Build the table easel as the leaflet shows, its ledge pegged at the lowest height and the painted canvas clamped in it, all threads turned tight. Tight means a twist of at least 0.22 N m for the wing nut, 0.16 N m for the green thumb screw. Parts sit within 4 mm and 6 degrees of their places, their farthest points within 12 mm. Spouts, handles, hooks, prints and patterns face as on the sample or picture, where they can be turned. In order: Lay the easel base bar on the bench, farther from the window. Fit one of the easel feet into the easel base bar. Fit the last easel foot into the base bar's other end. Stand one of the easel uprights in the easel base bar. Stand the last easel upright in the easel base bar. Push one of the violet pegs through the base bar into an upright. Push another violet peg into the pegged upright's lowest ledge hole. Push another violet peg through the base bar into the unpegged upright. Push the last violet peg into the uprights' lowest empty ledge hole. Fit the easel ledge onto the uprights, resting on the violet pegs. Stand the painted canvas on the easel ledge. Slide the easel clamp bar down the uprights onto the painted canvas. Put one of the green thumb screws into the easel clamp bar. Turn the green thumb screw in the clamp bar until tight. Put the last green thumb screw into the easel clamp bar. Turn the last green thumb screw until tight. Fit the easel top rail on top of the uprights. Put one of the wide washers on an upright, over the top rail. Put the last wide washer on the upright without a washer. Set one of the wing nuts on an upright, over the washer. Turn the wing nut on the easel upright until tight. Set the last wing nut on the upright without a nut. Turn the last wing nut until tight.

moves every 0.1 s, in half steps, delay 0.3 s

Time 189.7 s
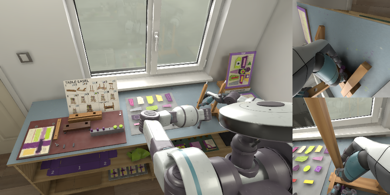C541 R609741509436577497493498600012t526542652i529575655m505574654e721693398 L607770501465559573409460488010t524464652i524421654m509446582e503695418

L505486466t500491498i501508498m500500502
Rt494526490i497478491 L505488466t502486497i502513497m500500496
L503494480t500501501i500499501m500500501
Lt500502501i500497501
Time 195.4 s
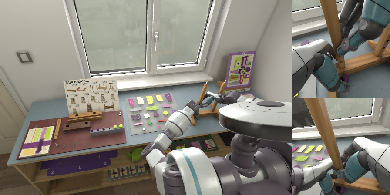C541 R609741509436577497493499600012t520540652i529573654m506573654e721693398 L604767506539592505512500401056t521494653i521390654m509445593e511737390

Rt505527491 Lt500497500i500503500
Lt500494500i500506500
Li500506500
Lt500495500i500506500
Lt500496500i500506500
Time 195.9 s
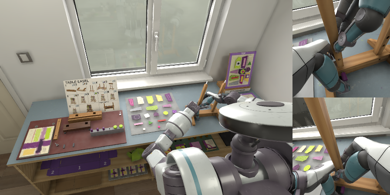C541 R609741509436577497493499600012t520540652i529573654m506573654e721693398 L605769506539592505512500401055t521493653i521390654m509445593e512737389

Lt500496500i500506500
Lt500501500i500505500
Rt506527490 Lt501497500i501503500
Lt501486499i502513499m500500498
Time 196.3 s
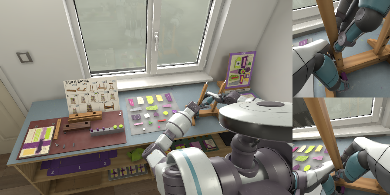C541 R609741509436577496493499600012t520540652i529573654m506573654e721693398 L605769506539592505512500401045t521487653i521399654m509445593e512737389

Lt502472497i504525497m500501496
Lt502463494i504534493
Lt502468494i504534493m500500496
Lt503466492i505537491m500500496
Lm500500496
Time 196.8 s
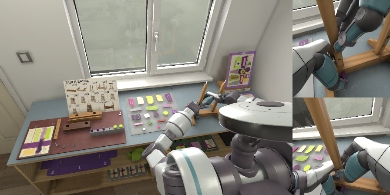C541 R609741509436577496493499600012t520540652i529573654m506573654e721693398 L605769506539592505512500401037t521481653i522403655m509446590e511737389

Lm500500496
Lm500500496
hold
Lt502474495i503528494m500500498
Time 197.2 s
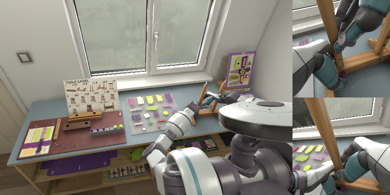C541 R609741509436577496493499600012t520540652i529573654m506573654e721693398 L605769506539592505512501401036t521481653i522403654m509446585e511737389

Lt501491499i501510499m500500501
Rt507527490m500495499 Lt500501500i500499500m500500502
hold
Lt500501500
Li501500500
Lt501503500i501498500
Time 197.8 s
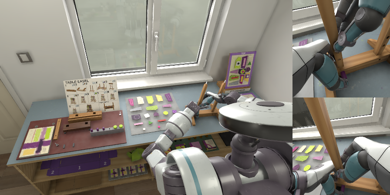C541 R609741509436577496493499600012t520540652i529573654m506573654e721693398 L605769506539592505512501401038t521482653i522402654m509446583e512737389

Lt500507500i500494500m500500503
Lt501510500i500489500m500500506
Lt500510500i499490500m500500507
Lt500506500i499495500m500500505
Lt500502500m500500503
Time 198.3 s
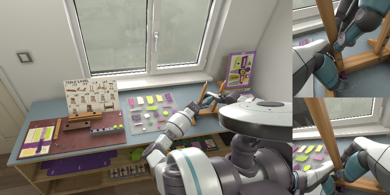C541 R609741509436577496493498600012t520540652i529573654m506573655e721693398 L605769506539592505512500401046t521487653i522397655m509446585e512737389

L499498502
L494484500m500500501
L486466498
L478450498e473486507
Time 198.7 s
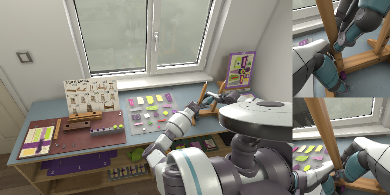C541 R609741509436577496493498600012t520540652i529573654m506573655e721693398 L605769506539592505512500401057t521494653i521389655m509446592e512737389

L475446491e469486506
L482450468e467498493
Rt508528490 L492464438500502500500
L501480418
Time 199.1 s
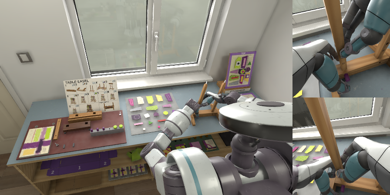C541 R609741509436577496493498600012t520540652i529573654m506573655e721693398 L601760505539592505512501401056t521494653i521389655m509446592e507735390

L507490411
L508498425
L506500448e486514476
L503502474
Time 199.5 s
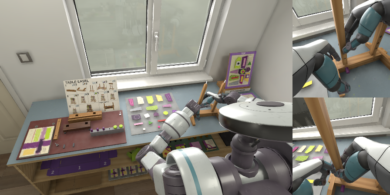C541 R609741509436577496493498600012t521540653i529573654m506573655e721693398 L601754490539592506511501401056t521494653i521389655m509446592e502740383

hold
L500502500
hold
L500496500t500498500i500502500
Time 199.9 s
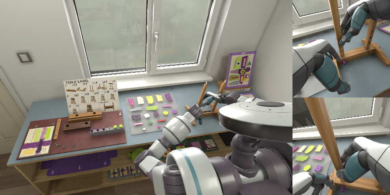C541 R609741509436577496493498600012t521540653i529573654m506573655e721693398 L601754483539592506511501401056t521494653i521389655m509446592e500742380

L496480499t500494500i500505500
L490462497499500502500t500491500i500508500
L462448494500504506500t500489500i500510500
L433444488500506508500t500489500i500511500e442472509
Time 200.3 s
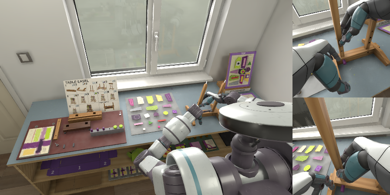C541 R609741509436577496493498600012t521540653i529573654m506573655e721693398 L601754483539592505511501401055t521493653i521390655m509446592e500742380

L407450483500506508500t500490500i501511500e422470498
L395458482499506510500t500491500i501511500e414472487
L391470483500508508500t500491500i501511500e413474479
L391474483500506508500t500491500i501511500e412474472
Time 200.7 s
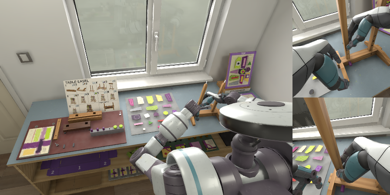C541 R609741509436577496493498600012t521540653i529573654m506573655e721693398 L592743481535594505509502400036t521481653i521403655m509446592e494738382

L389480483500506508500t500491500i500505500
L386480484498506506500t500497500i500504500
L386484484498506506500t500497500i500502500
L386486484498504506500i500503499
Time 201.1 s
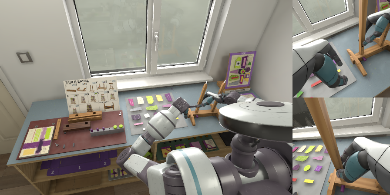C541 R609741509436577496493498600012t521540653i529573654m506573655e721693398 L569737477529595504504503400019t521470653i523416655m509446592e476733378

L389488483498504506500t501491498i502509498m500500498e418464449
L389490483498504506500t500498500i500500501m500500501
L386492484500506506500t500496499i500503500m499500500
L386496484t500503501i499496501m499500502
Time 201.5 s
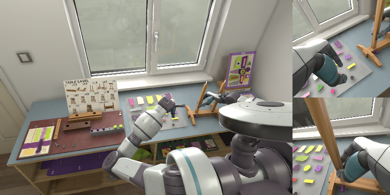C541 R609741509436577496493498600012t521540653i529573654m506573655e721693398 L545734473526597503500503400014t521466653i523419654m509446592e459727369

L386494484499504504500
L388494485498504506500
L386496486498506506500
L386498486499506504500t500501500e444450439
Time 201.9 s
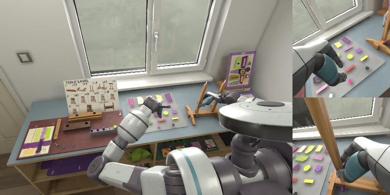C541 R609741509436577496493498600012t521540653i529573654m506573655e721693398 L519732469522598502496503400011t522464653i523420655m508446593e441718353

L386500486501504504500e446450440
L386502484500504506500
Rt509528490m501495498 L386504484498504506500
L388502487499504504500
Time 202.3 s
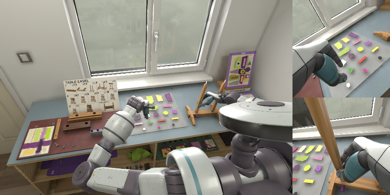C541 R609741509436577496493498600012t521541653i529573654m506573655e721693398 L495731466518598502493503400012t522465653i523419655m508446593e429708341

L388506487501506504500
L388508485500506506500
L386508486500506506500
L388512487498506506500
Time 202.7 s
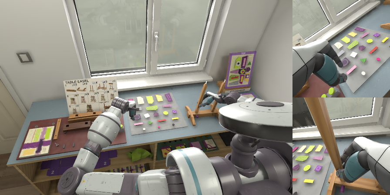C541 R609742509436577496493499600012t521541653i529573654m506572655e721693398 L472732463515599501489503401012t522465653i523419655m508446593e421699330

L387514488498506506500
L388518487500506506500
L389526489500506506500
L393532490500508508500
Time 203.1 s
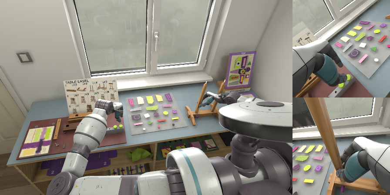C541 R609741509436577496492499600012t521541653i529573654m506572655e721693398 L451734460511599501485502401012t522465653i523419655m508446593e418694324

L406544494500508508500
L426558497500508508500
L459560499
L485550500e505512503
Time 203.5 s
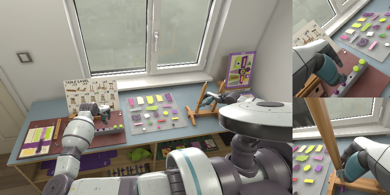C541 R609742509436577496492499600012t521541653i529573654m506572655e721693398 L426741457506600500479502402012t522465653i523419655m508446593e416690319

L498530501499500502500e503504503
hold
hold
hold
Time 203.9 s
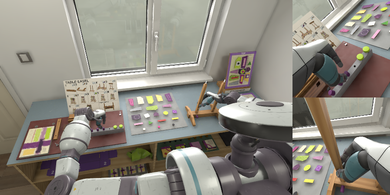C541 R609742509436577496492499600012t522541653i529573654m506572655e721693398 L420751457504600500477501403012t522465653i523419655m508446593e417693320

L502512501
L504522501
L502530499
L500526500
L500524500
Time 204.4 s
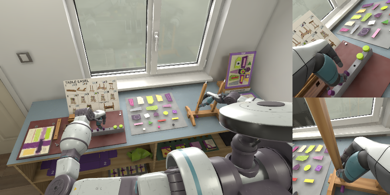C541 R609742509436577496492499600012t522541653i529573654m506572655e721693398 L420751457504600500477501403012t522465653i523419655m508446593e418693320

L500520500
L500514500
hold
hold
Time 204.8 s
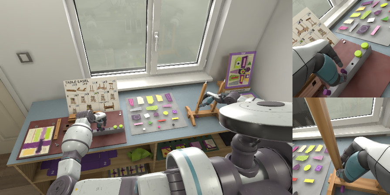C541 R609742509436577496492499600012t522540653i529573654m506572655e721693398 L420758457504600500477501403012t522465653i523419655m508446593e419696320

Lt500498500i500501500
Lt500495500i501505500
hold
Lt500495500i501505500
Lt499496500i500505500
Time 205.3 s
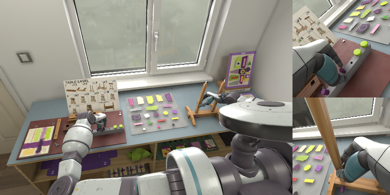C541 R609742509436577496492499600012t522541653i529573654m506572655e721693398 L420759457504600500477501403011t522465653i523420655m508446593e419696320

Lt500496500i500505500
Lt500500499i500501500
Lt501495498i501505498m500500498
Lt501490497i501509497m501501496
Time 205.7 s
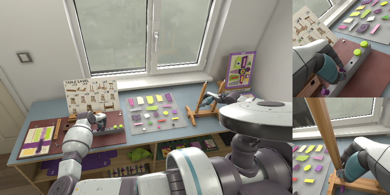C541 R609742509436577496492499600012t522541653i529573654m506572655e721693398 L420759457504600500477501403003t521459654i524426655m508446593e419696320

Lt501487497i502512496
Li502511496m500500496
Lt501488497i502512496m500500496
Lm500500496
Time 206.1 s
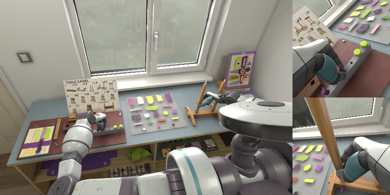C541 R609742509436577496492499600012t522541653i529573654m506572655e721693398 L420759457504600500477501403001t522458653i524427655m509447590e419696320

Lm500500496
Lm500500496
L499498502
L499484502m500500496
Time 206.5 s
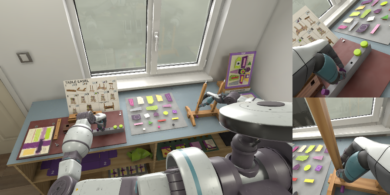C541 R609742509436577496492499600012t522541653i529573654m506572655e721693398 L420759457504600500477501403001t521458653i524427655m509447585e419696320

L500468500
L500454500
L500448500m500499498
L499452502
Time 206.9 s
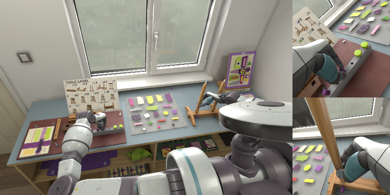C541 R609742509436577496492499600012t522540653i529573654m506572655e721693398 L420755457504600500477501403001t521458653i524427655m509446581e418695320

L499462502
L499480502
hold
L500500500
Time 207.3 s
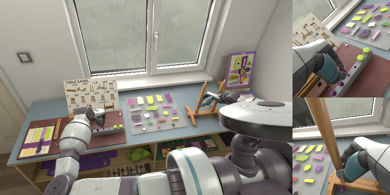C541 R609742509436577496492499600012t522541653i529573654m506572655e721693398 L420747457503600500477501403001t521458653i524427655m509445579e417692320

L500500500
L504500501
L521494506503504503500
L543486509508510508500
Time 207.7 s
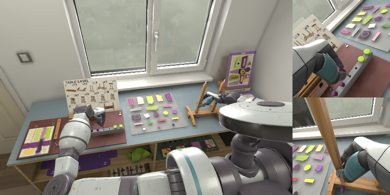C541 R609742509436577496492499600012t522540653i529573654m506572654e721693398 L420745457504600500477501403001t521458653i524427655m509445579e417691320

L571476515514514516500
L595472517517518521500
L612472515520520524500
L619474513520522524500e501506502
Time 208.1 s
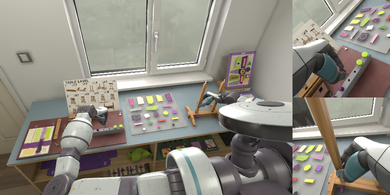C541 R609742509436577496492499600012t522540653i529573654m506572654e721693398 L426743459500600504472503404001t521458653i524427655m509445579e417691320

L620480509520522524500
L619486505520522524500
L620492501519520522500
L622496500519520522500
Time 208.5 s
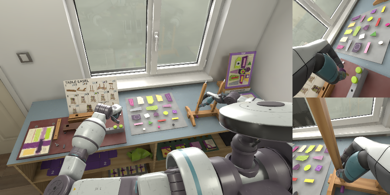C541 R609742509436577496492499600012t522541653i529573654m506572654e721693398 L448737462484597519458510410001t521458653i524427655m509445579e417692319

L621498497519520522500
L621504495519520524500
L620506493519520524500
L620510493519520524500
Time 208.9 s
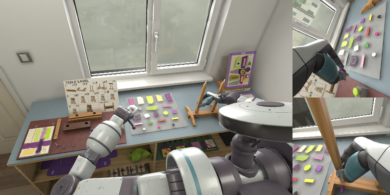C541 R609742509436577496492499600012t522541653i529573654m506572654e721693398 L473735463472589535443514419001t521458653i524427655m509445579e420699322

L618512492517518523500
L620514493517518523500
L620516493517520523500
L618520492517520523500
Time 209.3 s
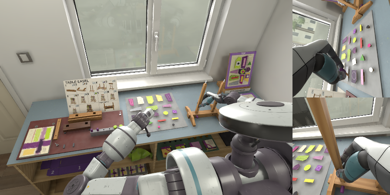C541 R609742509436577496492499600012t522541653i529573654m506572654e721693398 L500736462462576553429513431001t521458653i524427655m509445579e430715329

L616522492517518523500
L618522492517518523500
L617524494517520523500e565552534
L616526498517520523500e565546534
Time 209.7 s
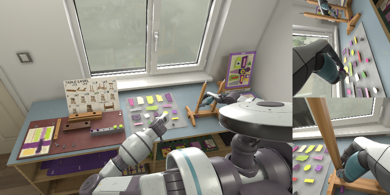C541 R609742509436577496492499600012t522541653i529573654m506572654e721693398 L521738461459564565420508441001t521458653i524427655m509445579e439725335

L613526501517520523500e567542535
L615528504516520525500e569540535
L614530506516520525500t503488496m500499500e569536537
L613530510516520525500e568530539
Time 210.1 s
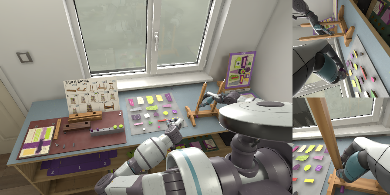C541 R609742509436577496492499600012t522541653i529573654m506572654e721693398 L549743461459546579411499454001t521458653i524427655m509445579e457739343

L610530515516520525500e565522542
L610530521516522525500e564516546
L609530525516522525500e561510551
Rt507528489i500478491m500495497 L607530533516524527500
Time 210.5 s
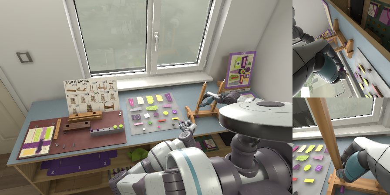C541 R609742509436577496492499600012t522541653i529573654m506572654e721693398 L569747463462531587407488464002t522458653i524427655m509444579e468744349

L603530542516524527500
L596528551516522527500
L580524559512520524500
L561518566509518519500
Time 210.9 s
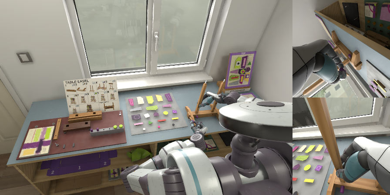C541 R609742509436577496492499600012t522541653i530573654m506572654e721693398 L592752469472513595407474476002t522458653i524427655m509444579e482747360

L530510564506512510500e519470555
L507504552501506504500t501488497
L496500532
hold
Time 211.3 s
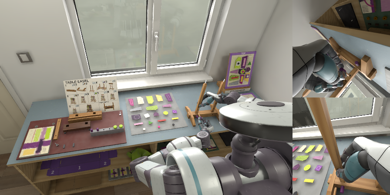C541 R609742509436577496492499600012t523541652i530573655m506572654e721693398 L609756481483500599409460485002t522458653i524427655m509444579e493745372

hold
hold
hold
hold
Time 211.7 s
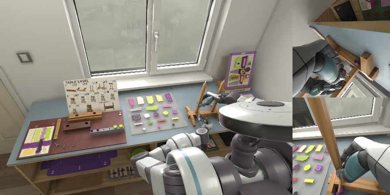C541 R609742509436577496492499600012t523541652i530573655m506572654e721693398 L609756487485500599410460486002t522458653i524427655m509444579e494741378

L498502501
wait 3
L501500502
L501498504
L500498506
L498500508
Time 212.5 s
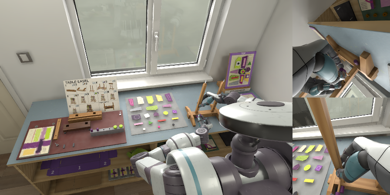C541 R609742509436577496492499600012t523541652i530573655m506572654e721693398 L609756487485500599410460486002t522458653i524427655m509444579e494741378

L498500508
L498500508
L500500508
Rt505527490m500496498 L500502508
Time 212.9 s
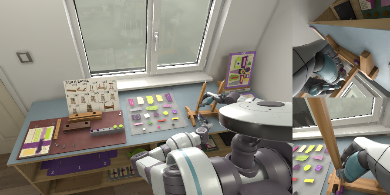C541 R609742508436577496492499600012t523541652i530573655m506572654e721693398 L608756488485500599410460486002t522458653i524427655m509444579e494741379

L498500506
hold
hold
hold
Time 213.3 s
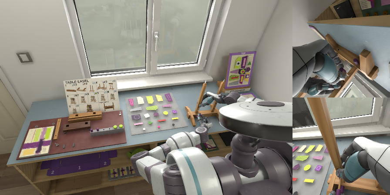C541 R609742509436577496493499600012t522541652i530574655m506572654e721693398 L609756489485500599410460486002t522458653i524427655m509444579e494741379

L501500498
L500500492
L500502492
hold
hold
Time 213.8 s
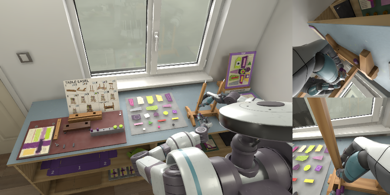C541 R609742509436577496493499600012t522541652i530574655m506572654e721693398 L608756489485500599410460486002t522458653i524427655m509444579e494741379

hold
L501500498
hold
L499500502
L498500506
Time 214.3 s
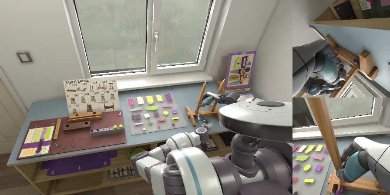C541 R609742508436577496493499600012t522541652i530574655m506572654e721693398 L608756488485500599410460486002t522458653i524427655m509444579e494741378

L500500508
L500500508
L500500508t500488496
L498500508
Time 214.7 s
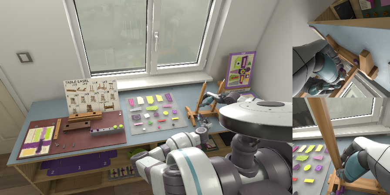C541 R609742508436577496492499600012t522541652i530574655m506572654e721693398 L608756488485500599410460486002t522458653i524427655m509444579e494741378

hold
hold
hold
L499500498
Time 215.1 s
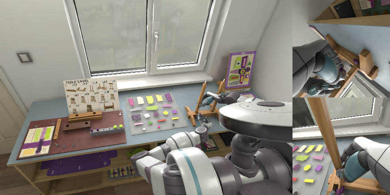C541 R609742509436577496493499600012t522541652i530574655m506573654e721693398 L608756489485500599410460486002t521457653i524427655m509444579e494741379

L500500492
hold
L501502496
hold
hold
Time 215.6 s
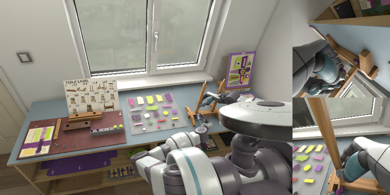C541 R609742509436577496493499600012t522541652i530574655m506573654e721693398 L608756488485500599410460486002t521458653i524427655m509444579e494741378

L501500498
hold
L502500501
L500500506
L500500508
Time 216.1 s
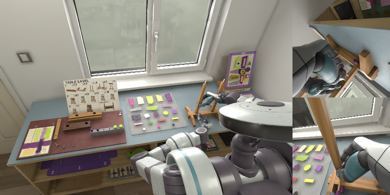C541 R609742508436577496492499600012t522541652i530574655m506573654e721693398 L608756488485500599410460486002t521458653i524427655m509444579e494741378

L498502508
L498502508
L498500508
hold
